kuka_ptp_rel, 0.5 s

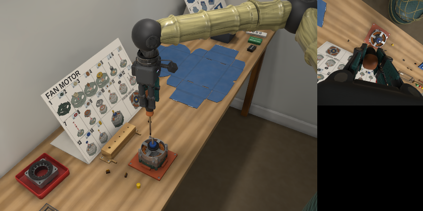R joints 99 62 84 113 -85 -91 38, 673 -318 258, -1 0 -100, -21 98 1, 27. Torso joints 696. Camera 277 323 921, 36 -64 -68, -87 -50 0

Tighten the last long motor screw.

PTP_REL {A1 -2.05, A2 -0.02, A3 2.27, A4 0.08, A5 -0.98, A6 -1.08, A7 -55.69}
GRIP(0.3)
SET_torso({t1 1.1})
